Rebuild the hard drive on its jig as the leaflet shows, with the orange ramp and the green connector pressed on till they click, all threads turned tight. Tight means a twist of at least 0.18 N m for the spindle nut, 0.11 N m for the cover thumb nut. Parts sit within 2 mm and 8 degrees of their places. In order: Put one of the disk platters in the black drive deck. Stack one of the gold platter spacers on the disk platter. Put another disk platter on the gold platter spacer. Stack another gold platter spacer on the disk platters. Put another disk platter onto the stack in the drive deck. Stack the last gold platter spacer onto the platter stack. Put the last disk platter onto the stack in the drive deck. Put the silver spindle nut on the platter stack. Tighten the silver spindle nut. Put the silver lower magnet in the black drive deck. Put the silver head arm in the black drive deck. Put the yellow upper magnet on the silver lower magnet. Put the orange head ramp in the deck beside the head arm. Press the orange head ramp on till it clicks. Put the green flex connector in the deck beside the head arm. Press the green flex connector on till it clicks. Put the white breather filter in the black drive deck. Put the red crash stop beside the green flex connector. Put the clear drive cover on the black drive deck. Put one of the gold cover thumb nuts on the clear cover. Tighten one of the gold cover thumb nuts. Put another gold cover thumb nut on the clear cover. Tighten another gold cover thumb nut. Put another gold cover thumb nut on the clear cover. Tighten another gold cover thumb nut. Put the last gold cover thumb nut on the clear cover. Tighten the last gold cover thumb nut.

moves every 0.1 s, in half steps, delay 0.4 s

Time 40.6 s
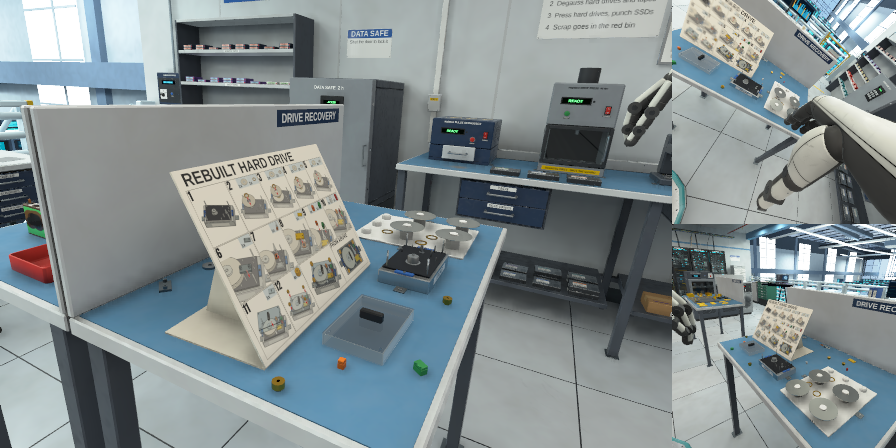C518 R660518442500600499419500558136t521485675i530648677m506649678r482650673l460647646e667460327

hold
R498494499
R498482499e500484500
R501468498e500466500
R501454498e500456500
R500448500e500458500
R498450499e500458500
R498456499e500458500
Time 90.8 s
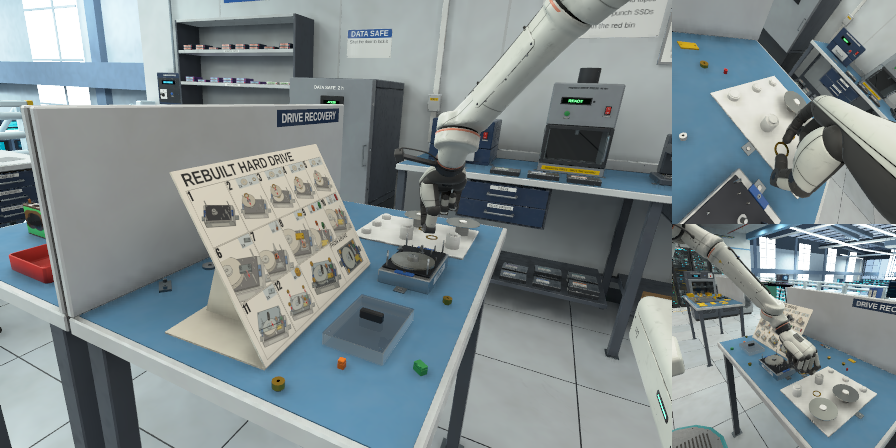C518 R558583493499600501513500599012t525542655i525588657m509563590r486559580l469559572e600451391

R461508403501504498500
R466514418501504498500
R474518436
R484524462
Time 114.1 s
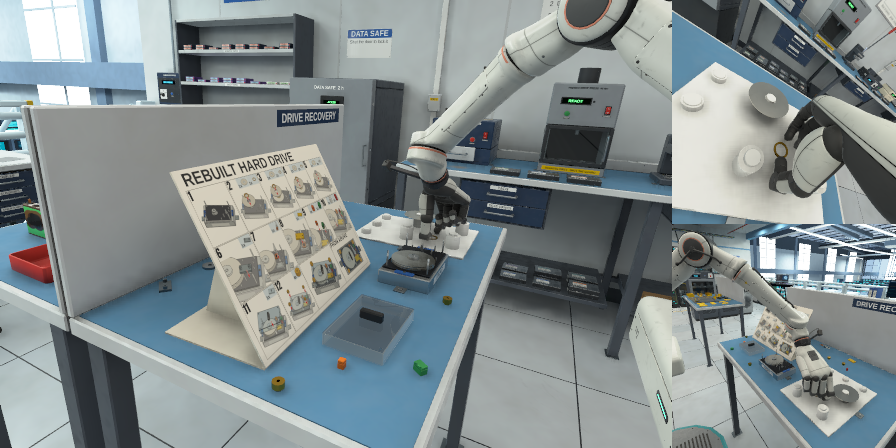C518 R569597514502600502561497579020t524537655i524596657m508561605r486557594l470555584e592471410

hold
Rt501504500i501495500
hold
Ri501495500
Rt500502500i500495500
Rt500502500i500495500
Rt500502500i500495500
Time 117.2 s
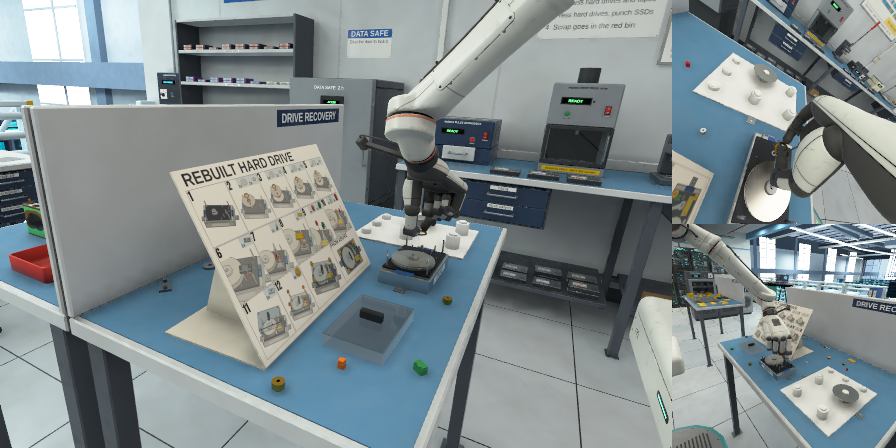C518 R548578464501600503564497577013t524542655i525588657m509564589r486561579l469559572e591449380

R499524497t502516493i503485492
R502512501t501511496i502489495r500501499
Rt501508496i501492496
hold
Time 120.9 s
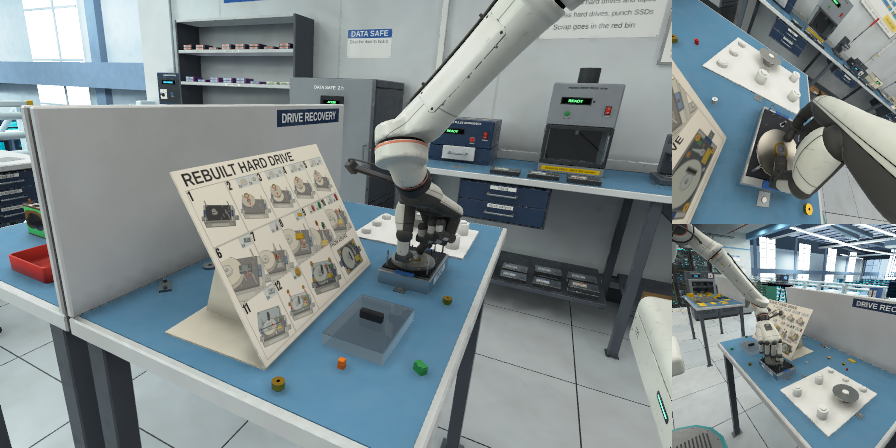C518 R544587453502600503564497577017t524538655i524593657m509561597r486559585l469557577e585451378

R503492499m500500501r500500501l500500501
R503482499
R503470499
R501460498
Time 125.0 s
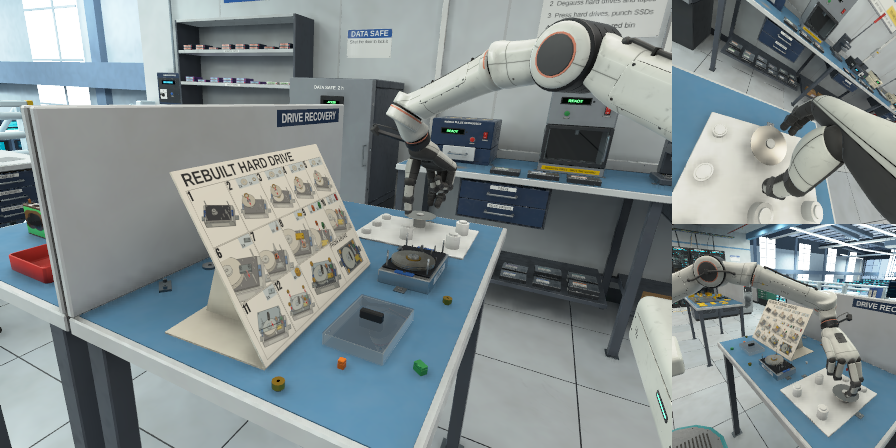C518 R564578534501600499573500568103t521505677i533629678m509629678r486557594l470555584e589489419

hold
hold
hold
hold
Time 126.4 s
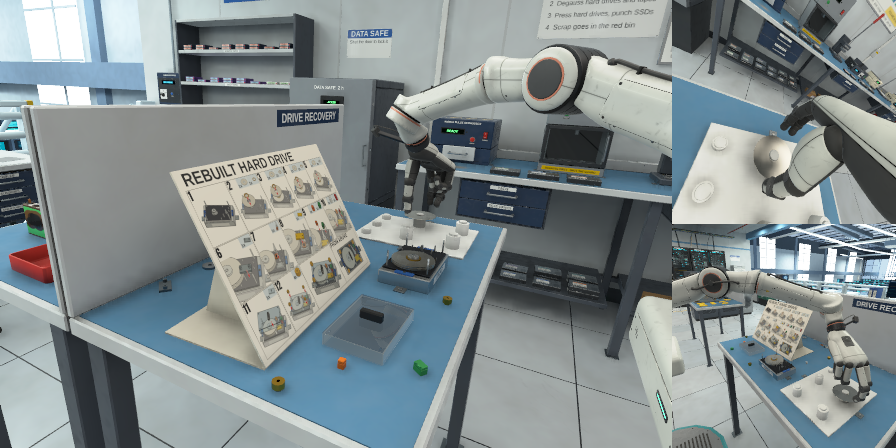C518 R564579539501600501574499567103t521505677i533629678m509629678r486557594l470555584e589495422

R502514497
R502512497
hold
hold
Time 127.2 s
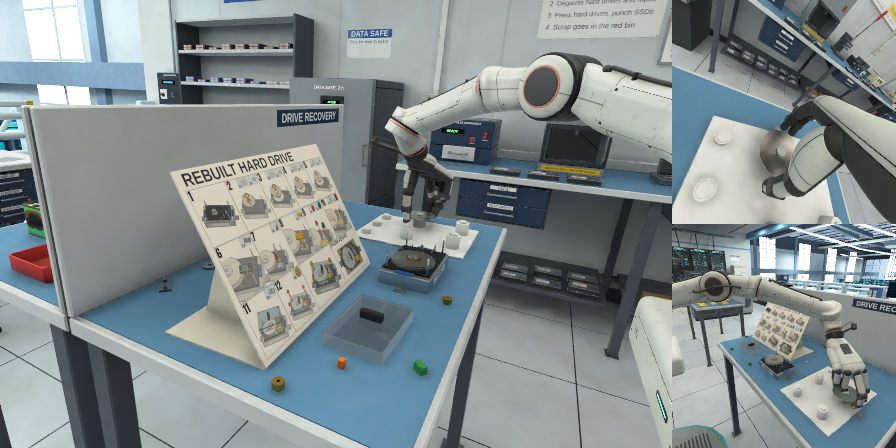C518 R564586539501600501574499567103t521505677i533629678m509629678r486557594l470555584e588498423

hold
Rt500504500i500496500m500495500
Rt500504500i500496500m500495500
Ri500496500m500495500
Rt500503500i500496500m500495500
Rt500504500i500496500m500495500
Rt500499500i500496500m501500500
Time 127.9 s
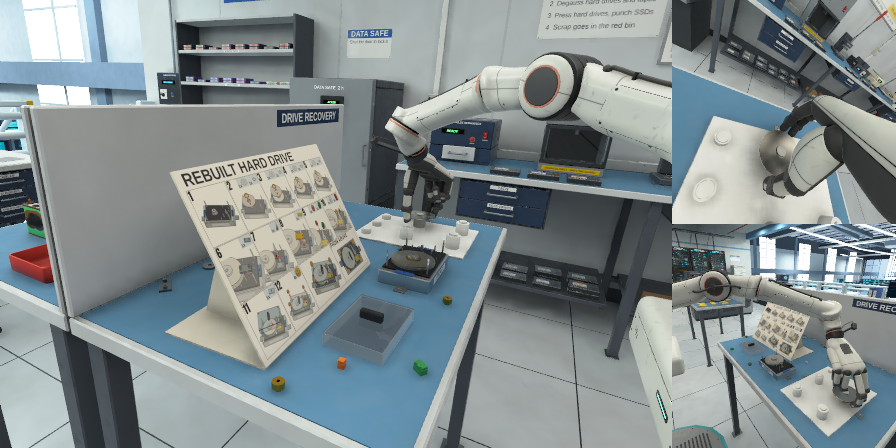C518 R564586539501600501574499567095t522508677i533625678m509624678r486557594l470555584e588497423

Rt500502500i501500500m500499500r500500499
Rt500506500i500499500m500497499r500500496l500501497
R499494497l501501496
R499484497t500506500i499497500m500496499r500500496
R498478492500502500500r500500496l501501496
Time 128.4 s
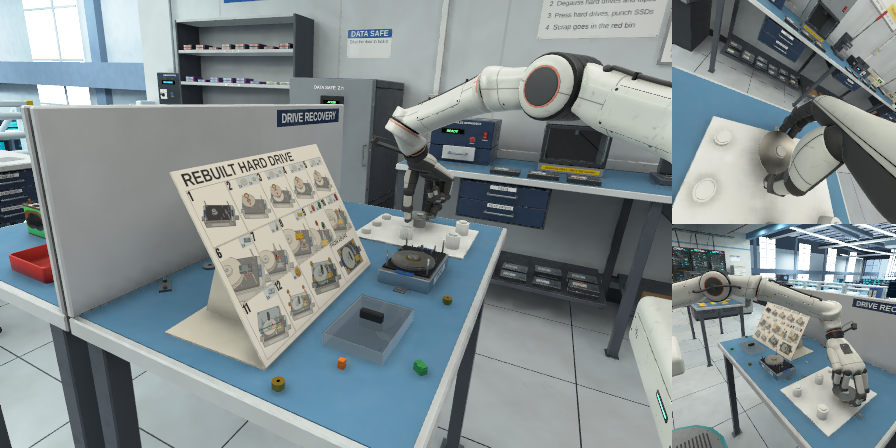C518 R564586539501600501574499567088t522511677i533620678m509620678r486557594l470555584e588497423

R495478481500506500500r500500496
R492482467498512499500i500497500r500500496l500501497
R489480453498518499500m500496500r499501496l500501497
R482478437499524502500
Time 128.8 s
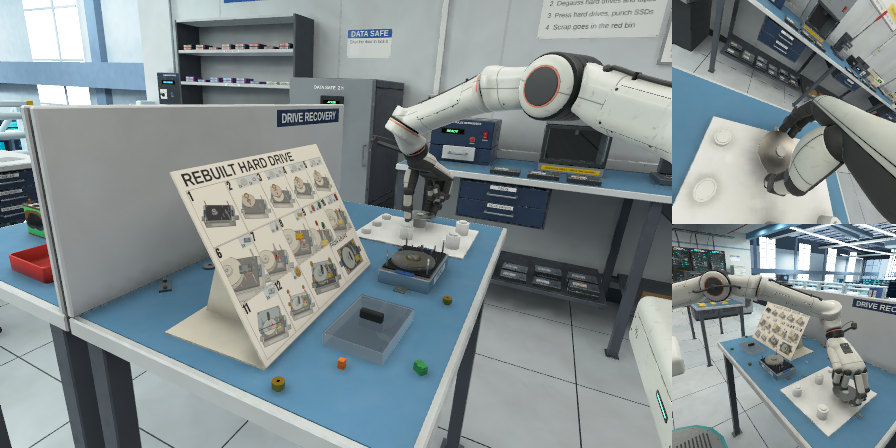C518 R564585539501600501574499567087t521512677i533621678m509620678r486557590l470556581e588497422

R479478421499528502500t501506500r499501497l500501497
R475480407497532501500
R474482401497536501500r500502498
R475484397497536501500
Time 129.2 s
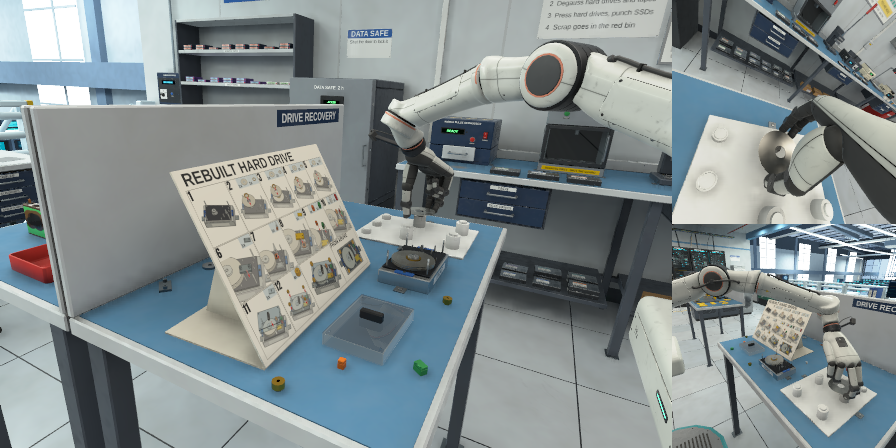C518 R562581533501600500579499561087t521512677i533620678m509620678r486557585l470558577e587492420

R475486397498536499500
R474488394497536498500
R472490393496536500500
R474490394496538500500
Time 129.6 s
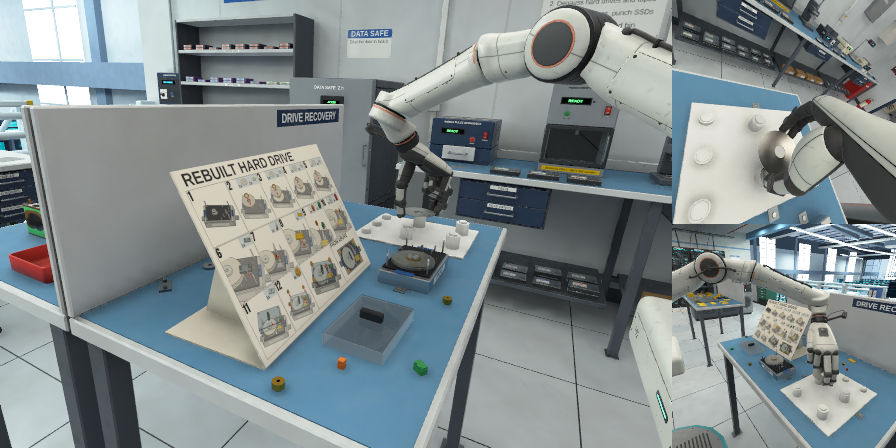C518 R556576512499600501593500537087t522512677i533620678m509619678r486559582l469559574e583480411

R476492395496536500500
R474494394496536500500
R476494395497538498500
R477498396497536498500
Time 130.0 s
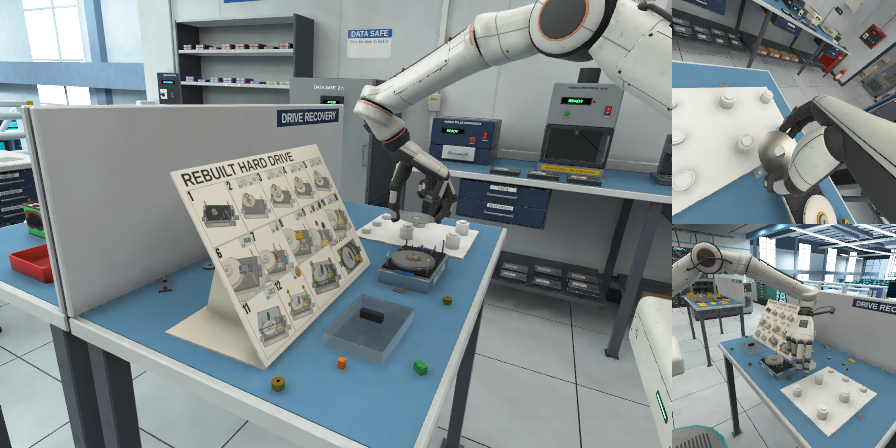C518 R551574493500600501599500514087t522512677i533620678m509619678r486559581l469559574e580475405

R480502400497534498500
R484512419497528498500
R491528447496518500500
R499538476497508501500
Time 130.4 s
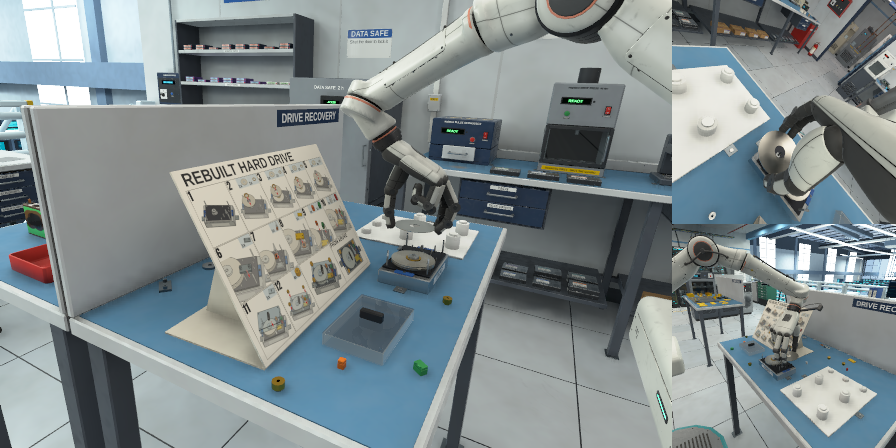C518 R545573468501600501599499483087t522512677i533620678m509619678r486559581l469559574e578469397

R501538491
R502526497
R501510498
hold
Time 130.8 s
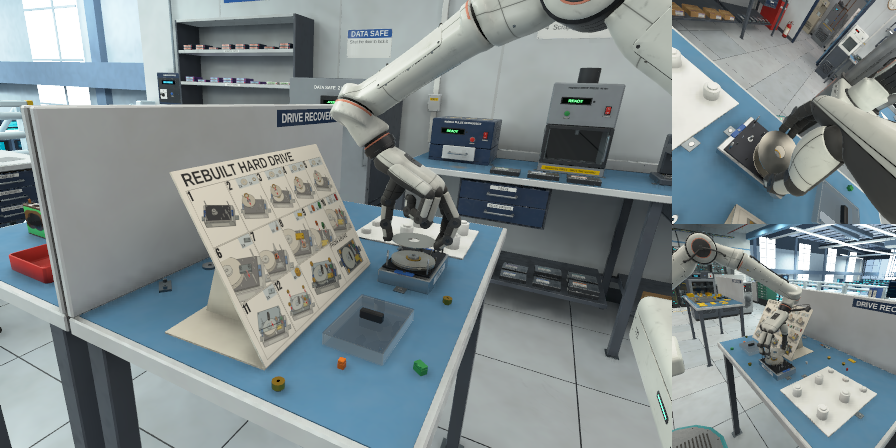C518 R543576454502600501595498467087t522512677i533620678m509619678r486559581l469559574e576468395

hold
hold
hold
hold
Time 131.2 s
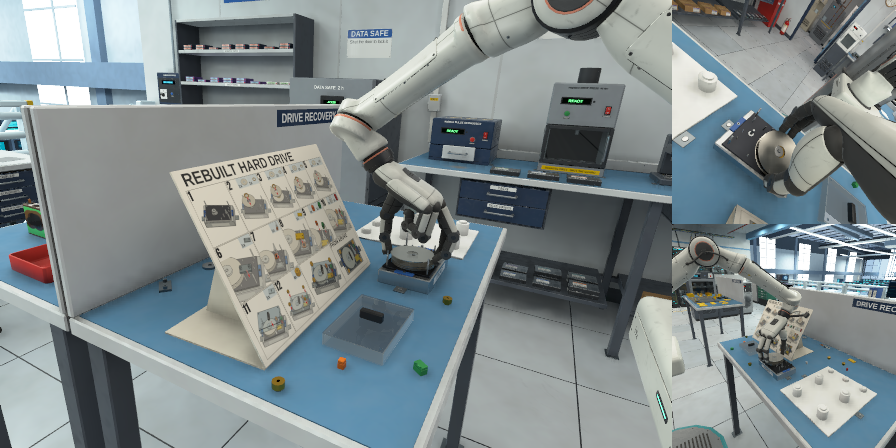C518 R543582453502600500594498466087t522512677i533620678m509619678r486559581l469559574e575470396

hold
Rt499506500r500501500
R503498499
R503500499
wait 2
R502498501
hold
R503498499
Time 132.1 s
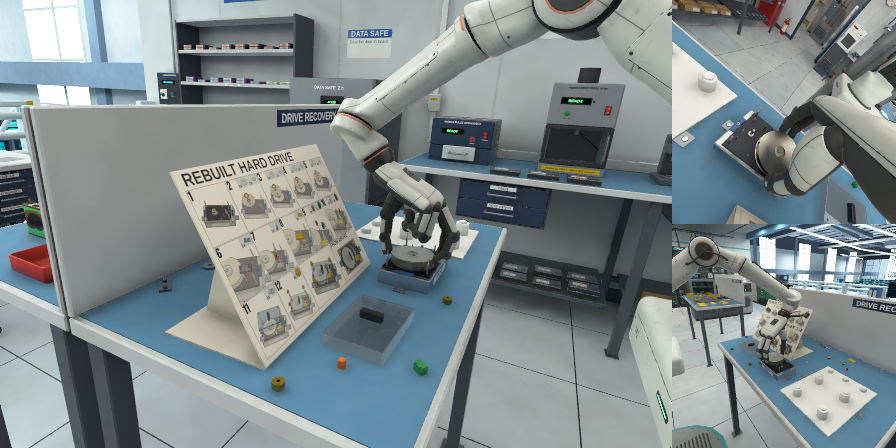C518 R543582453502600500594498466087t521512677i533620678m509619678r486560582l469559574e575470396

R504500498
R506502499
hold
hold
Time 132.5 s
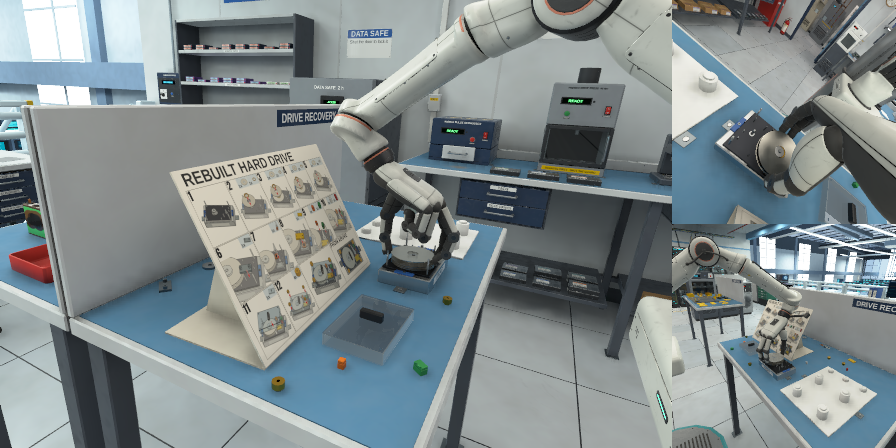C518 R543582453502600500594498466087t521512677i533620678m509619678r486560582l469559574e575470396

R501500498
R501502498
R501504498
R503504499
R503502499
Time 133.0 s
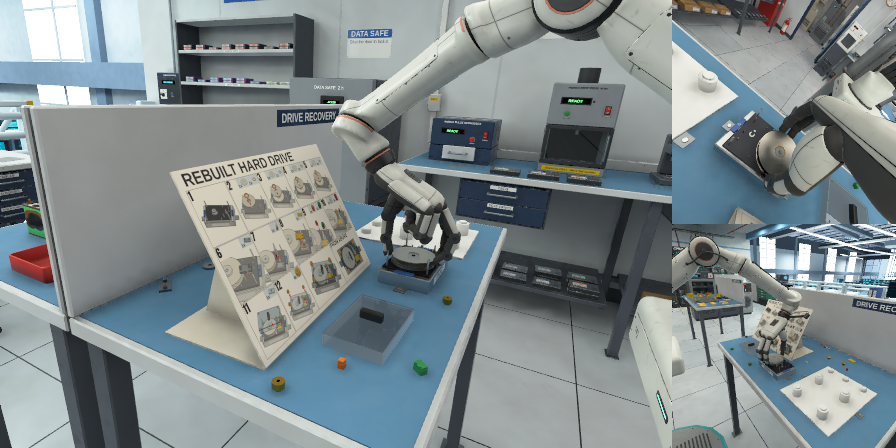C518 R543583453502600500594498466087t521512677i533620678m509619678r486560582l469559574e575470396

hold
R501500498
Rt501506500
hold
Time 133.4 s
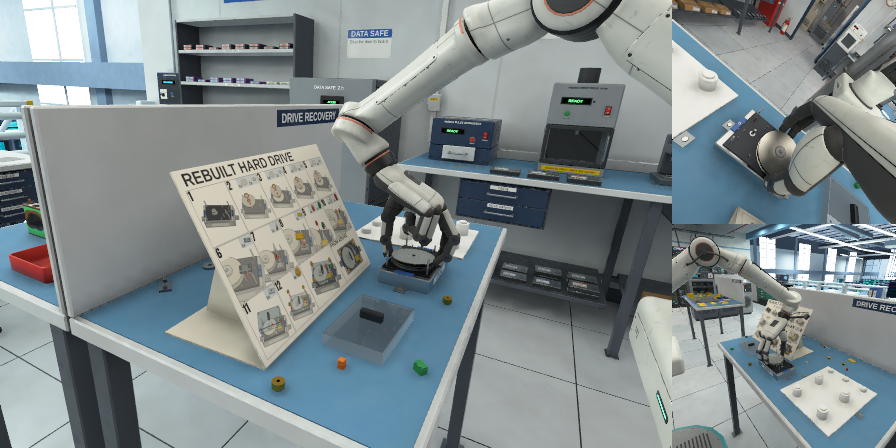C518 R543584453502600500594498466087t521512677i533620678m509619678r486560582l469559574e575470396

hold
Rt501503500i500499500m500498500
Rt499500500i500499500m500500501
Rt500499500i500501500m500501500
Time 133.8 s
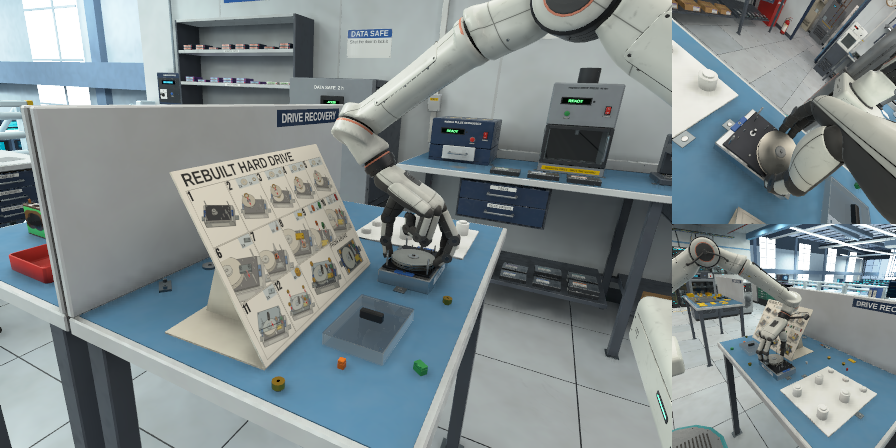C518 R543584453502600500594498466087t521512677i533620678m509619678r486560582l469559574e575471396

Rt500498500i500502500m500502500
Rt500498500i500503500m500502499
Rt500497500i500503500m500503500
Rt500498500i500503500m500504500r500499503l500499502
Rr500500505l501497504
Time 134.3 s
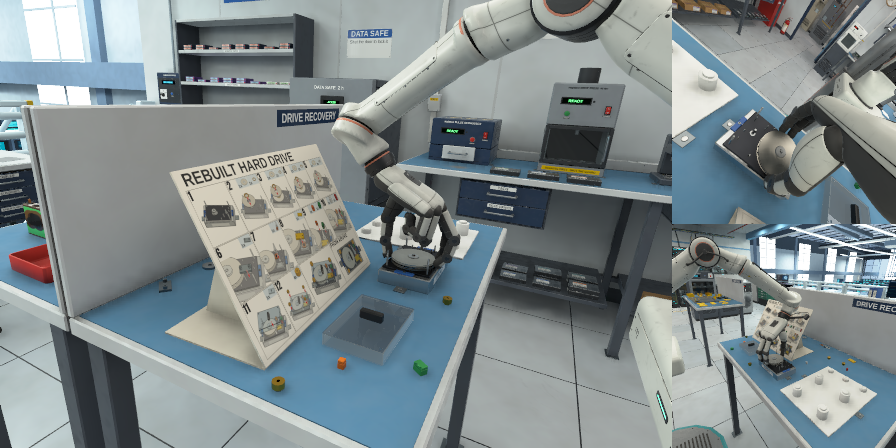C518 R543584453502600500594498466089t521510677i534621678m509620678r486560582l469559574e575471396

Rr500499506l501497505
Ri500501500r499500505l501497505
R503492499l501498504
R503480499r500500503l500500502
R501468498r500500503l500500502
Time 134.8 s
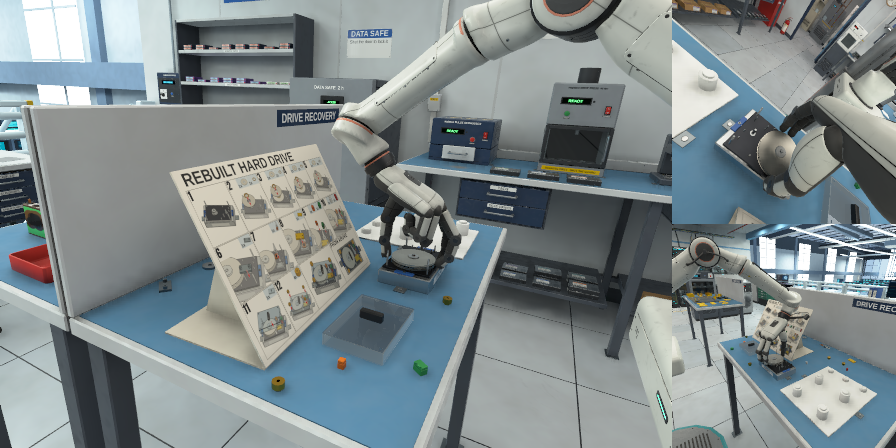C518 R543584453502600500594498466096t521508677i534625678m509625678r486559584l469557576e575471396

R501460498l500500502
R501448498r500499502l501500502
R501434498l501501502
R503442499r500499501
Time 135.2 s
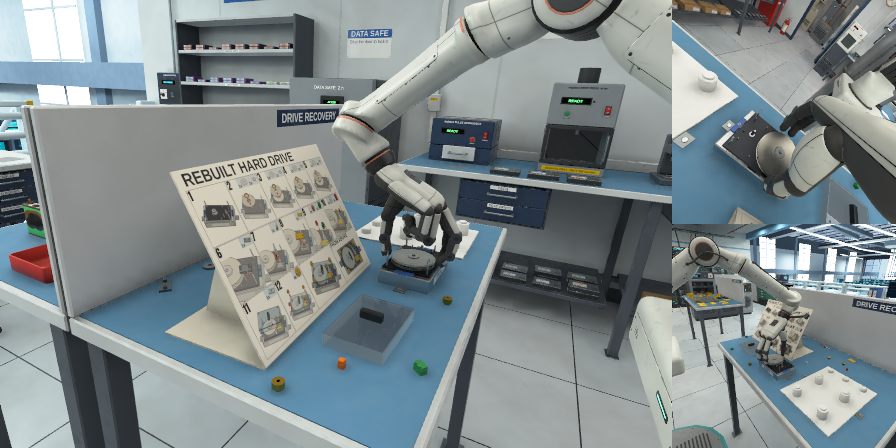C518 R543581453502600500594498466096t521508677i534625678m509625678r486559590l470555582e576469395

R501470498r500499501l500501501
Rr500499501
R500502500
hold
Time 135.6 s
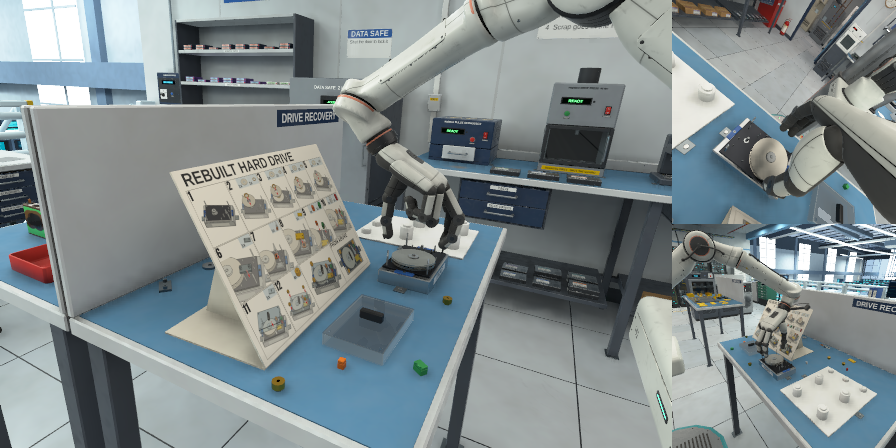C518 R543571453502600500594499466096t521508677i534625678m509625678r486558592l470555584e578465393

Rt500499500i499502500m500499500
Rt500494501i497507501m499482495
Rt500486500i493515500m498451472
Rt500481499i491517499m499443446
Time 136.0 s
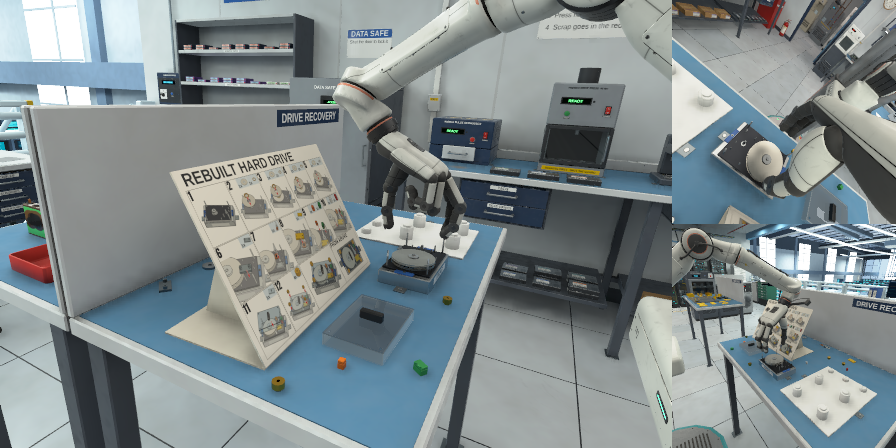C518 R543567453502600500594498466096t521508677i534625678m509625678r486557594l470556585e579465393

Rt500484498i491514497m501460442
hold
Rm501496485
Rm501499492
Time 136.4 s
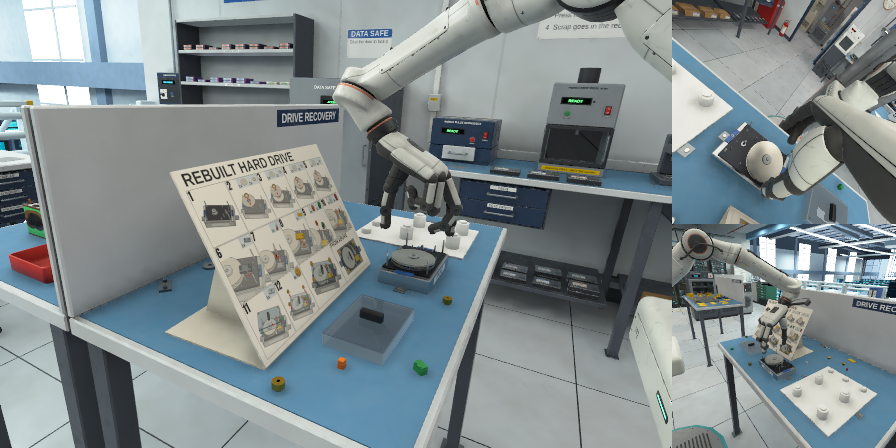C518 R543567453502600500594498466094t521493677i527641678m507577649r486557594l470556585e579465393

Rm500500494
R501482498t500505501i500496500
R501456498499500502500t500510501i500490500
R503434499t500515501m500500499
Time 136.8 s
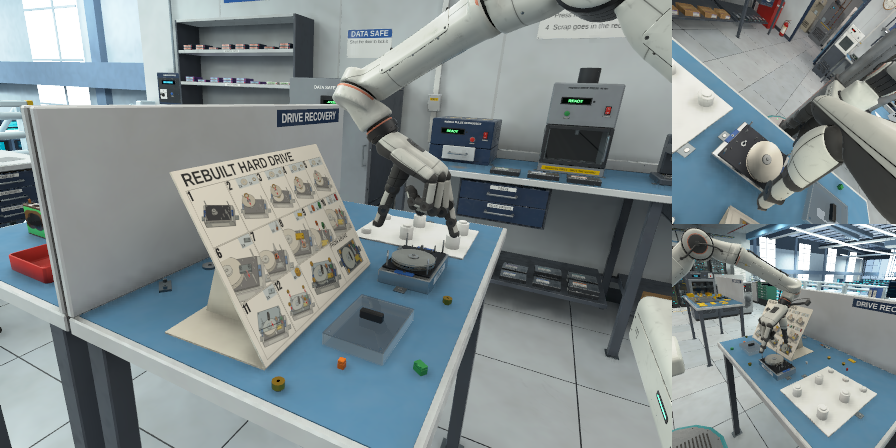C518 R543567453502600500594498466096t521485675i521643678m509561611r486557594l470556585e579465393

R504424498t500513500i500494498
R501426498t500512500i500493499
R501436498500500500500t500512500i500488500
R503450499t500512500i500487500
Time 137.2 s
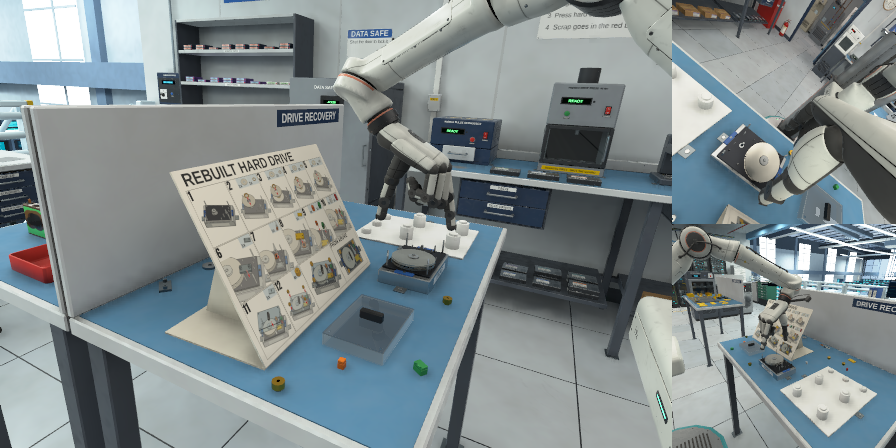C518 R543561453501600500594499466084t521493677i521634680m508562606r486557594l470556585e579463392

R503458499t500511500i500487500
R501472498t500509499i500488492
R501486498t500509494i500488485
R501498498500500500500t500510487i502488480
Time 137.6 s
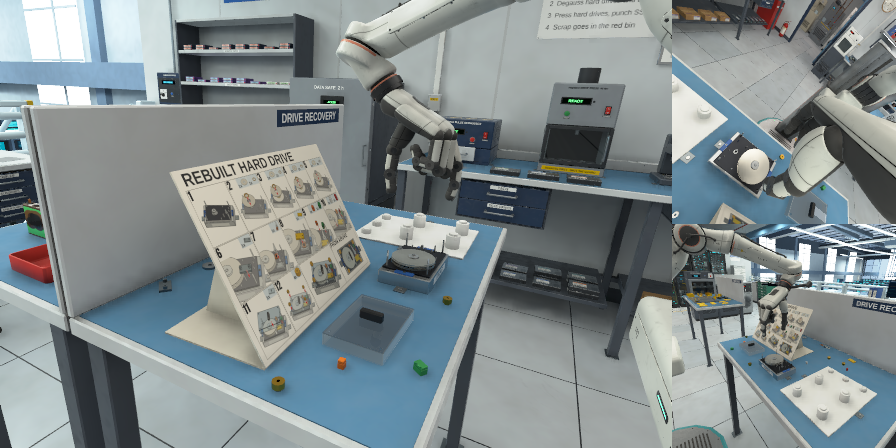C518 R543547453500600500594499466062t521509677i521623678m509562605r486557594l470556585e582459390

Rt501508485i502490486
Rt500503492i501497494
Rt501505490i500497499
Rt501506493i500497500
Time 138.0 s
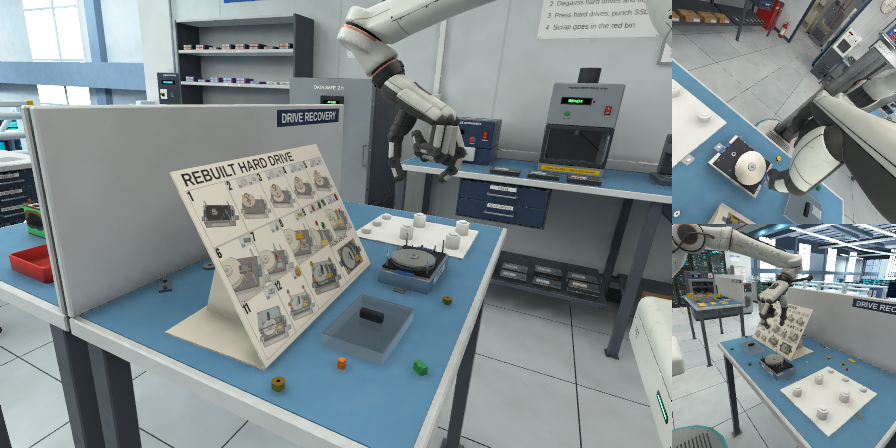C518 R543542453500600500594499466037t521524671i522603663m509562605r486557594l470556585e583458389

Rt501504494
Rt501503498
hold
Rt501502500 B499505496
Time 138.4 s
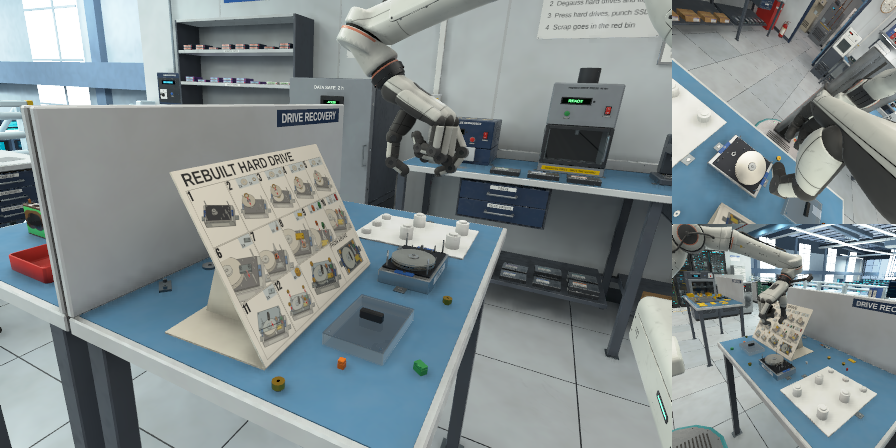C518 R543542453501600500594499466028t522531658i524598656m509562605r486557594l470556585e583458389

Rt500502500i500499500 B499512490
Rt500504499i500497499m500500497r500500497l501500497 B499520484
Rt500501500i500499500m500501500r500501500l501500500 B498528478
Rt500501500i500501500m500500501r500500501 B498535472
